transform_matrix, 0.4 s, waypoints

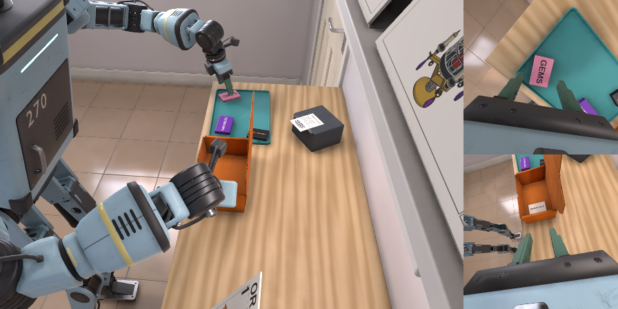R 519 -185 193, 1 65 -76, 100 -1 1, 36. L 473 449 58, 22 14 -97, 53 -85 0, 68. Base. Camera 613 -734 811, -7 74 -67, 99 10 0
right matrix: -0.003 1.000 0.012 0.519 0.757 -0.006 0.653 -0.185 0.653 0.011 -0.757 0.193; gripper: 0.036
left matrix: 0.822 0.526 0.220 0.473 0.508 -0.851 0.135 0.449 0.258 0.000 -0.966 0.058; gripper: 0.068
base: 0.000 0.000 0.000

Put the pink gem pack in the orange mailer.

right matrix: -0.002 1.000 0.012 0.519 0.757 -0.006 0.653 -0.185 0.653 0.010 -0.757 0.192
left matrix: 0.822 0.526 0.220 0.476 0.508 -0.851 0.136 0.450 0.258 0.000 -0.966 0.020; gripper: 0.058
